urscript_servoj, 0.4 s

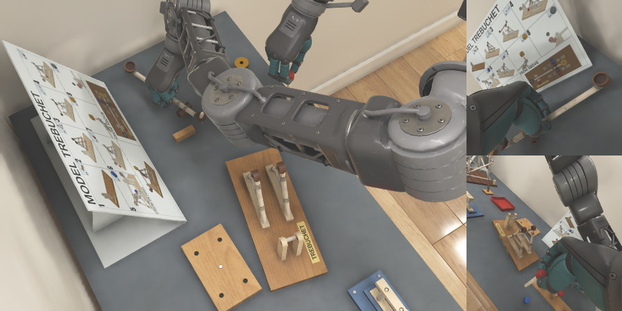R joints 40 21 -59 115 56 -77 -12, 365 74 197, -1 0 -100, 9 100 -1, 10, tips 15 34 124, 24 60 125, 6 57 125, -10 43 56. L joints 61 9 -81 45 39 -98 125, 608 199 37, -10 0 -100, -4 -100 1, 6, tips 15 -35 124, 24 -56 126, 6 -57 125, -10 -40 62. Torso joints 473. Base. Camera 8 634 1108, 32 -34 -89, -77 -63 -4
servoj([0.6934, 0.3686, -1.0383, 2.0139, 0.9857, -1.3403, -0.2038]) # right
rq_move(228) # right
set_thumb([0.015, 0.034, 0.124]) # right
set_index([0.024, 0.060, 0.125]) # right
set_middle([0.006, 0.057, 0.125]) # right
set_ring([-0.010, 0.043, 0.056]) # right
servoj([1.0587, 0.1645, -1.4102, 0.7827, 0.6869, -1.7146, 2.1776]) # left
rq_move(238) # left
set_thumb([0.015, -0.035, 0.124]) # left
set_index([0.024, -0.056, 0.126]) # left
set_middle([0.006, -0.057, 0.125]) # left
set_ring([-0.010, -0.040, 0.062]) # left
set_torso([0.473])
set_base([0.000, 0.000, 0.0000])

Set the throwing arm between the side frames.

rq_move(255) # right
set_thumb([0.014, 0.044, 0.121]) # right
set_index([0.023, 0.055, 0.124]) # right
set_middle([0.006, 0.053, 0.124]) # right
servoj([1.0800, 0.2087, -1.3889, 0.8796, 0.6930, -1.7828, 2.1846]) # left
rq_move(255) # left
set_thumb([0.016, -0.045, 0.120]) # left
set_index([0.023, -0.051, 0.124]) # left
set_middle([0.006, -0.051, 0.123]) # left
set_ring([-0.010, -0.041, 0.058]) # left
